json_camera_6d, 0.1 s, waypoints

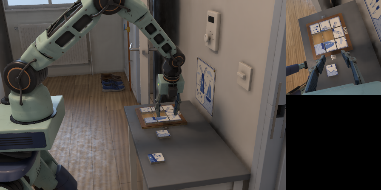R 103 69 1283, -4 75 66, 99 -8 14, 64. Base. Camera 631, -2 -93 -38
{"arm": {"position": [0.103, 0.069, 1.283], "rotation": [-0.159, -0.658, 0.736, 0.987, -0.077, 0.144], "gripper": 0.064}, "base": [0.000, 0.000, 0.000]}

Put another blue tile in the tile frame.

{"arm": {"position": [0.097, 0.080, 1.261], "rotation": [-0.171, -0.665, 0.727, 0.984, -0.085, 0.154], "gripper": 0.064}, "base": [0.000, 0.000, 0.000]}
